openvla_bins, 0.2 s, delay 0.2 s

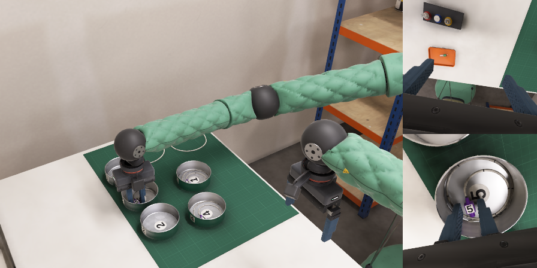R -193 196 1299, -1 81 59, 90 -25 35, 24. L 234 183 962, -1 80 59, -49 -52 70, 110. Camera 953, 1 -80 -60

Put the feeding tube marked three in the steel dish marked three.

128 128 128 128 128 128 57 128 128 128 128 128 128 255
